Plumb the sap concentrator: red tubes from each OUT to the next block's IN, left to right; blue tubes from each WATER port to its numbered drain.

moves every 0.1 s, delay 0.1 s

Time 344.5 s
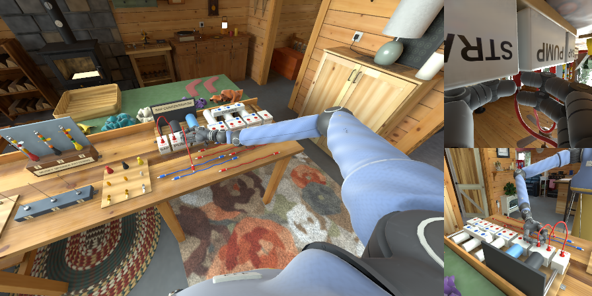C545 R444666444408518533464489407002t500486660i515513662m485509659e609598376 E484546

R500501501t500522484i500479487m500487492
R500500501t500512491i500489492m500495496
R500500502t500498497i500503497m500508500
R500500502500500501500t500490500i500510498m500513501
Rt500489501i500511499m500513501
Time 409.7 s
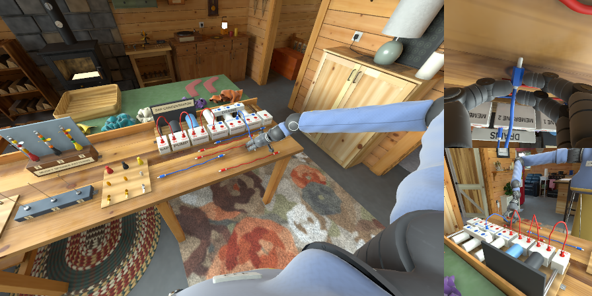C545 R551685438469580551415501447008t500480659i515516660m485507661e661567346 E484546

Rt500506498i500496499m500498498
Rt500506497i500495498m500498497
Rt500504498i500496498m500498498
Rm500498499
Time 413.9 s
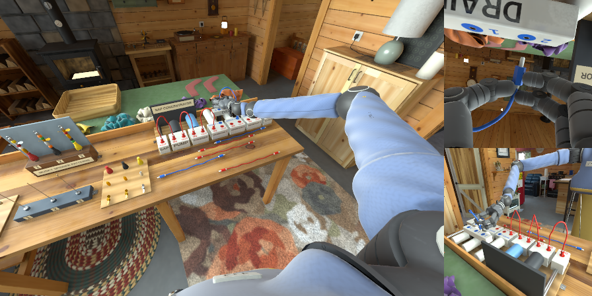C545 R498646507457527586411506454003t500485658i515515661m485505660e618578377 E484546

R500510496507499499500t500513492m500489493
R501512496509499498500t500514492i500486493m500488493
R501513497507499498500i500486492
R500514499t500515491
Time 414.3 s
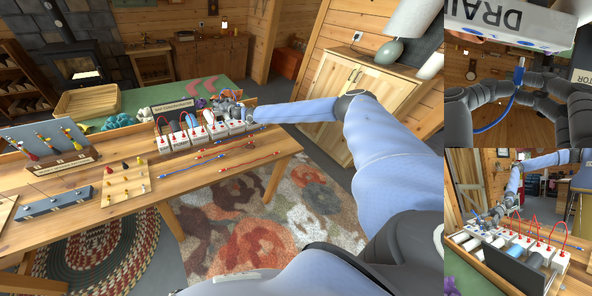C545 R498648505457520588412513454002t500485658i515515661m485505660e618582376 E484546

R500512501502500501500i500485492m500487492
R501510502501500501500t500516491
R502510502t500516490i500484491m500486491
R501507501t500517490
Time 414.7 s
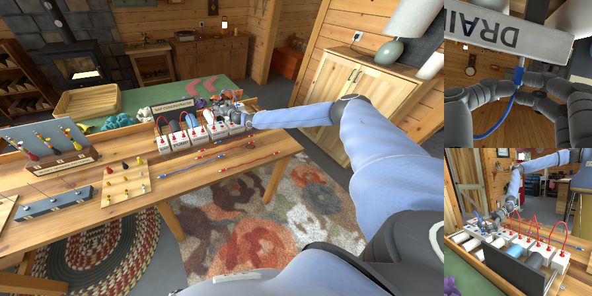C545 R498652505457517588412515454002t500485658i515515661m485505660e616585376 E484546

R500506501t500517489i500483490m500485491
hold
Rt500518488m500485490
hold
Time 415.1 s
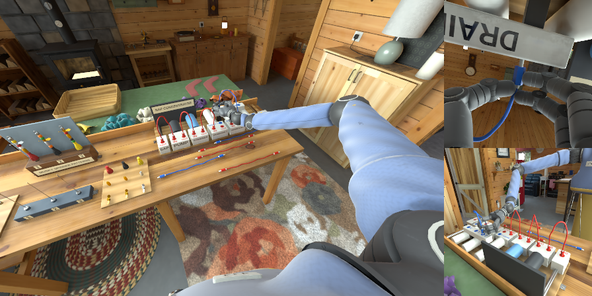C545 R498653505457517589412515454002t500485658i515514661m485505660e616586377 E484546

Rt500519488i500482490m500484490
R501506501
R501507501t500520487i500481489m500483489e501494501
R501509501
R501512501498500502500
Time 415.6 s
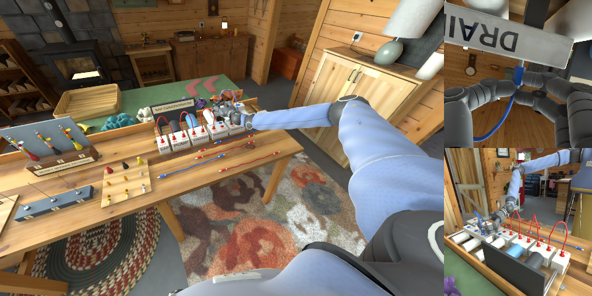C545 R498653505457517589412515454002t500485659i515514662m485505660e615586377 E484546

R501514501498500503500t500521486i500480488m500482488
R501514502498501503500
R500516501498501503500t500522485i500479487
R500517501498500502500
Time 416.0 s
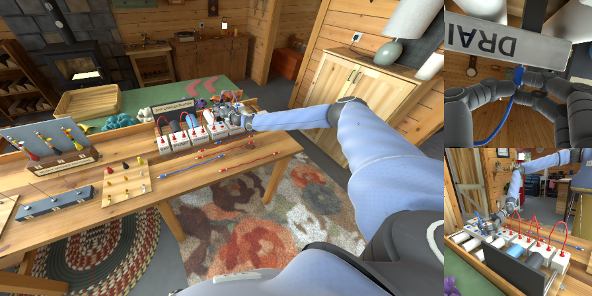C545 R499655506457517589412511455001t500486658i515514662m485504660e615588378 E484546

R500518501498500501500
hold
hold
R500519501497500503500
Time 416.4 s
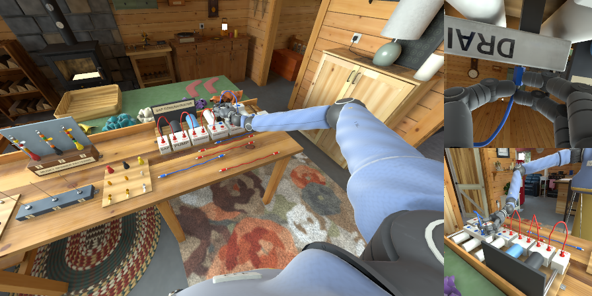C545 R499655508457517589411509455001t500486658i515514661m485504660e615589379 E484546

R500518501497500505500
R499518500497500504500
R499519500
hold
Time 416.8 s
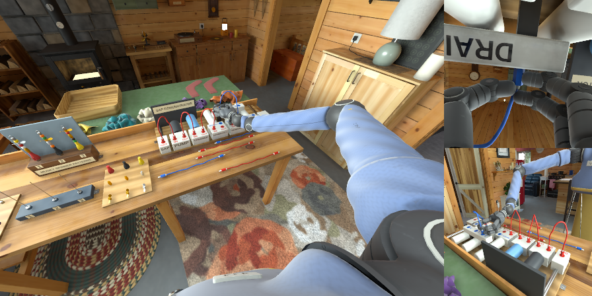C545 R499656508457517589411504455001t500486658i515514661m485504660e615591379 E484546

R499519500499500500500
hold
hold
R500510501
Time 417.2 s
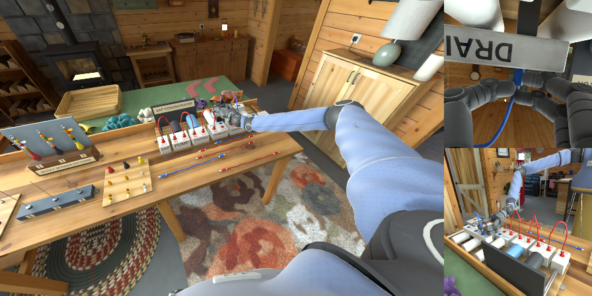C545 R500656509457517589410504456001t500486658i515514661m485504660e615591379 E484546

R502501501e510486499
R502499501
R501498501
hold
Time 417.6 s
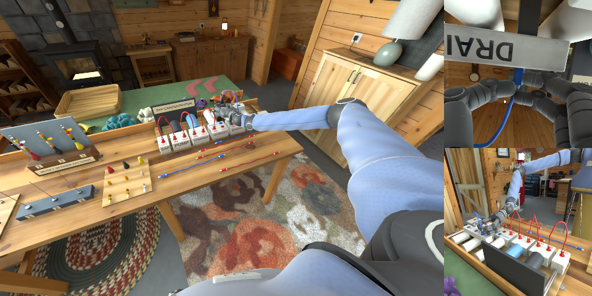C545 R500656507457518588411504455001t500486658i515514661m485504660e616589377 E484546

hold
R500498500t500519487i500481489m500486490
Rt500508494i500492494m500498495
R500498500t500495500i500504498m500513499
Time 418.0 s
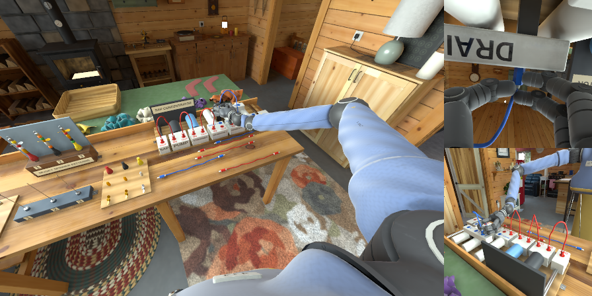C545 R499656504457518588411504455001t500486658i515514662m485504660e616588375 E484546

R501498499t500490502i500508499m500518500
R503499496t500489502i500509500m500517500
R505502492t500493500m500510500
R508501486t500498499i500503500m500503500
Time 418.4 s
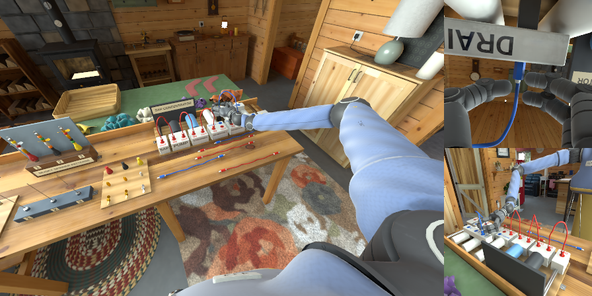C545 R499654504457517589410504456020t500478660i515520660m485520660e617588375 E484546

R513500479
R518498469e531488486
R522497461i500499500e536486482
R524496454e540486478
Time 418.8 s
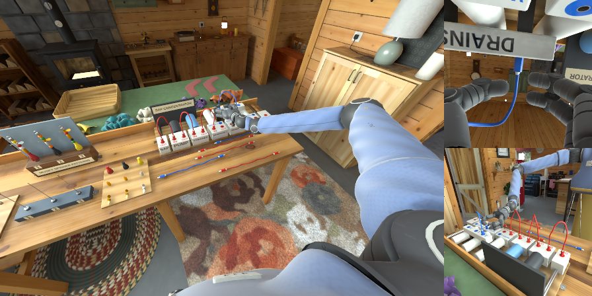C545 R504652494457518589410504456025t500476659i515523660m485523660e626586371 E484546

R525497450499498498500
R519501451498495494500
R511504455496491489500
R500510460493486481500e525466486
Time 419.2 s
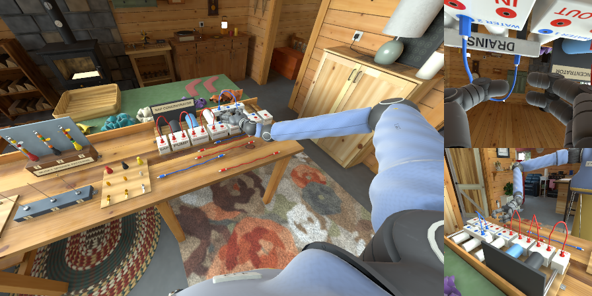C545 R513650473455521587412507453024t500476659i515522660m485523660e641581361 E484546

R493514463490482475500e516460493
R489517465489480472500e505459501
R488519466488479470500e494456510
R487519467487478468500
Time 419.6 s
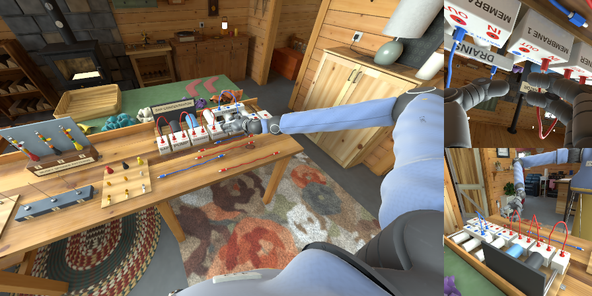C545 R510655456448546572431526433024t500476659i515522660m485523660e648568359 E484546

R486519467487478467500
R486519467487478467500
R486518468487479468500
R486516469488481469500e437477536
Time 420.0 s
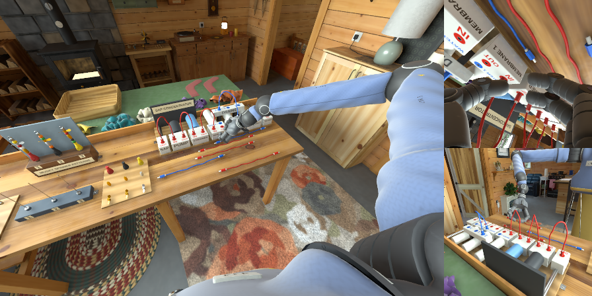C545 R504663440457578546471536411024t500476659i515522660m485523660e636554369 E484546

R485516470488482471500e435497534
R486516472489482472500e430499532
R486516474490483474500
R487518475491484474500
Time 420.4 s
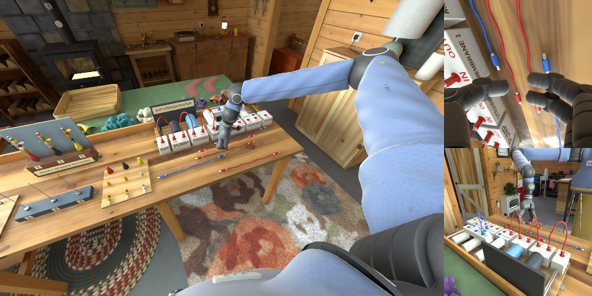C545 R498670426482596523510525404024t500476659i515522660m485523660e612551382 E484546

R488516478492486477500
R490517481493488480500e424478515
R495516487495492486500e438478509
R498512495497496492500e463485504
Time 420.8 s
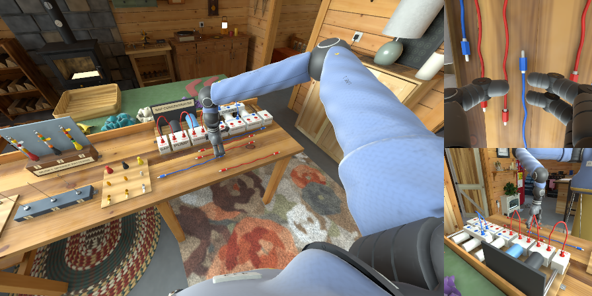C545 R494677415510599511536507407024t500476659i515522660m485523660e582547391 E484546

R501508499
hold
hold
hold
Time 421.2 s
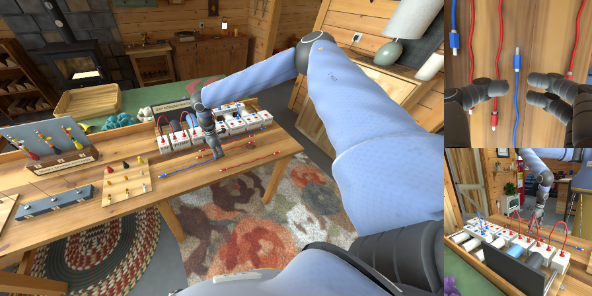C545 R494679414516598509539502408024t500476659i515522660m485523660e574544393 E484546

R501504502
R503507502
R505513504499500499500
R508519505499501499500
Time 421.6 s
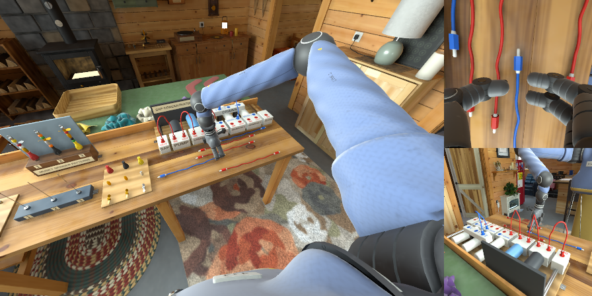C545 R495680414516598509539502408024t500476659i515522660m485523660e574545392 E484546

R509523506
R507522506
R505519504t500504500i500496500m500496500
R502513502t500505500i500495500m500490500
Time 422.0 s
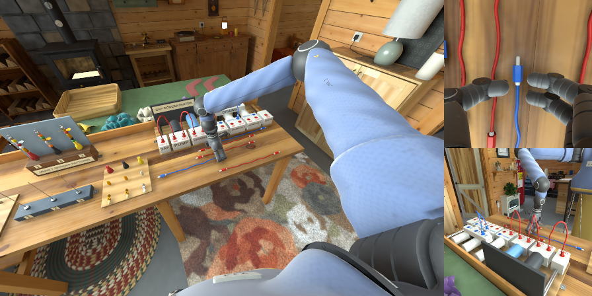C545 R498688416518598508538500408024t500476659i515522660m485523660e574550393 E484546

R502509502i500495500m500495500
Rt500504500i500495500m500497502
Ri500495500m500498502
Rt500503500
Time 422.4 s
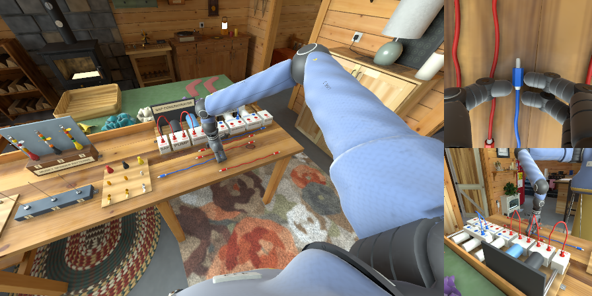C545 R498691417517598508539501408013t500480659i515517660m485516658e574552394 E484546

Rt500504500m500498502
Rt500503498i500497498m500500501
Ri500496498m500500501
hold
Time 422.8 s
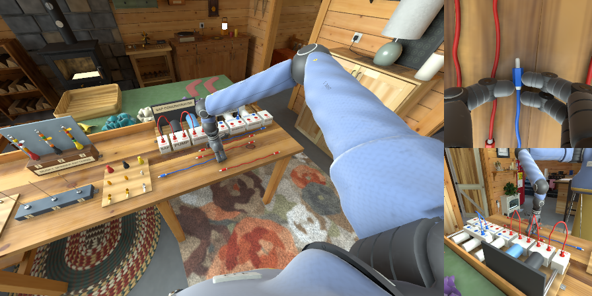C545 R499691418517598508539501408008t500483659i515514661m485515658e575552394 E484546

R501506501t500502499
hold
hold
hold
hold
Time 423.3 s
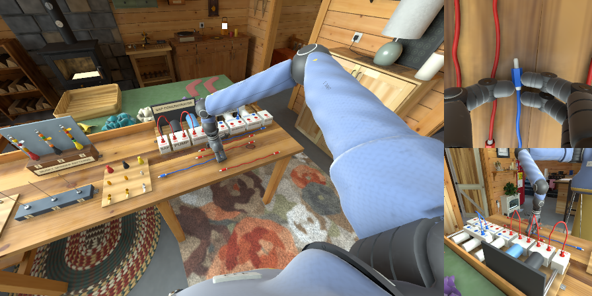C545 R499691417517598508539500408008t500484658i515513660m485515657e575552394 E484546

hold
hold
hold
hold
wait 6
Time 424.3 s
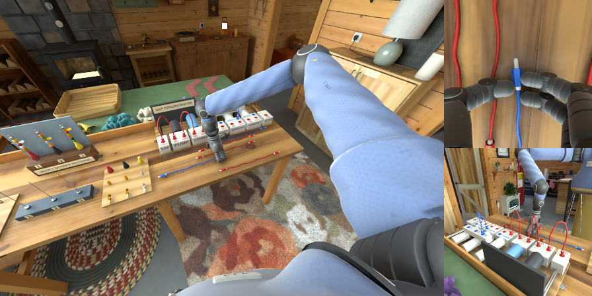C545 R499691417517598508539500408008t500484658i515513660m485515657e574552394 E484546

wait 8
R501504501
R501501501
R501495501
R501488501m500499501
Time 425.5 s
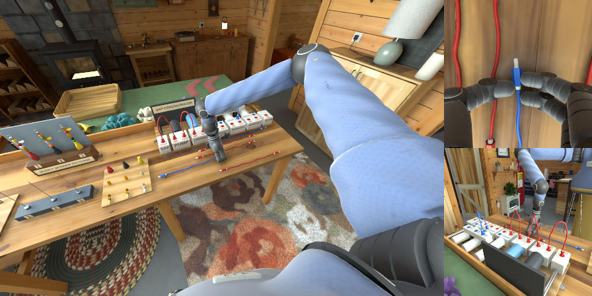C545 R499690417517598508539500408007t500484658i515513660m485515658e575552393 E484546

R501480500501501503500t500503499i500497499
R502474500503501507500i500496499m500498500e524474495
R504471500506500513500t500504498m500497499e543468490
R504471501507500519500t500505498i500495498e561475484
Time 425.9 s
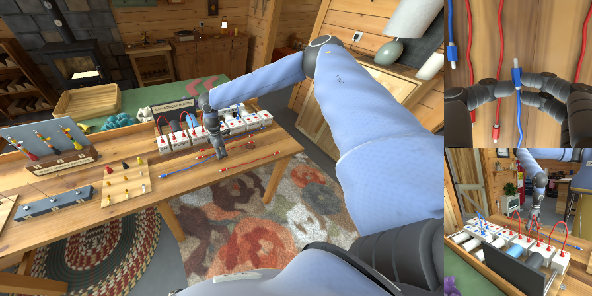C545 R499681416510599511538507408007t500484658i515513660m485515659e581547391 E484546

R505476500508500522500i500494498m500497499
R505480501508500523500t500506497i500494497m500496498
R505483502508500524500i500493497
R504483503509500524500t500507496m500495498
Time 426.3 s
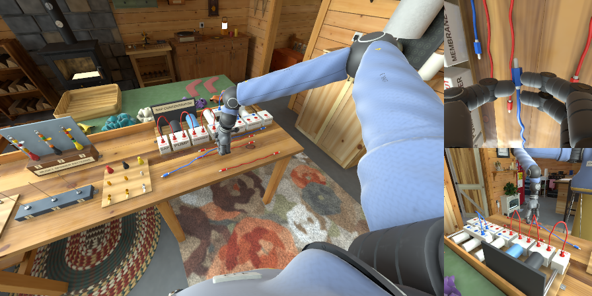C545 R499669417481595524532529410006t500484658i515513661m485514659e609543384 E484546

R504483503509500525500i500492496
R504483502509500525500t500508496m500495498e567522459
R504482501510500526500i500491496
R503479502512500529500t500509495m500495497
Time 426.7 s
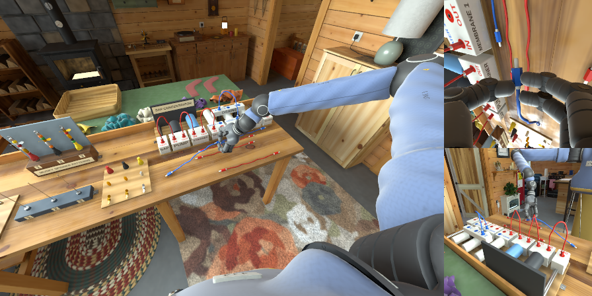C545 R500661417451580536518550415005t500485658i515513661m485513659e638552367 E484546

R505477503513501532500e554531450
R505473505513501533500t500510495i500490495m500494497
R504471507513500533500
R504469510514500534500t500511493i500489494m500493496
